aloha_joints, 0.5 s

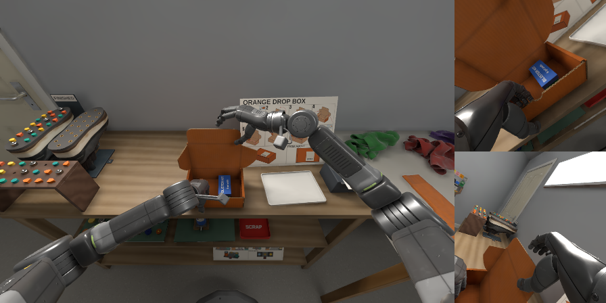R joints 57 33 -47 97 87 -41 -20, 540 -4 1065, 24 58 -78, 39 68 62, 68, tips 15 5 124, 21 88 126, 4 88 125, -12 89 122, -27 89 109. L joints 37 31 -59 118 16 -86 60, 425 86 836, 0 -3 -100, -100 7 0, 45, tips 15 -17 124, 21 -77 126, 4 -77 126, -12 -78 122, -28 -80 109. Torso joints 312. Base. Head 0 42. Camera 89 0 1408, 72 0 -69, 0 -100 0
[0.641, 0.549, -1.021, 2.057, 0.281, -1.502, 1.049, 0.47, 0.015, -0.017, 0.124, 0.021, -0.077, 0.126, 0.004, -0.077, 0.126, -0.012, -0.078, 0.122, -0.028, -0.080, 0.109, 0.991, 0.570, -0.814, 1.685, 1.524, -0.714, -0.355, 0.71, 0.015, 0.005, 0.124, 0.021, 0.088, 0.126, 0.004, 0.088, 0.125, -0.012, 0.089, 0.122, -0.027, 0.089, 0.109, 0.312, 0.000, 0.000, 0.000, 0.002, 0.731]

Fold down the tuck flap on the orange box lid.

[0.597, 0.554, -1.054, 1.991, 0.227, -1.404, 1.063, 0.47, 0.015, -0.016, 0.124, 0.021, -0.077, 0.126, 0.004, -0.077, 0.126, -0.012, -0.078, 0.122, -0.028, -0.080, 0.109, 0.982, 0.531, -0.804, 1.616, 1.538, -0.680, -0.405, 0.71, 0.015, 0.005, 0.124, 0.021, 0.088, 0.126, 0.004, 0.088, 0.125, -0.012, 0.089, 0.122, -0.028, 0.091, 0.109, 0.311, 0.000, 0.000, 0.000, 0.002, 0.731]
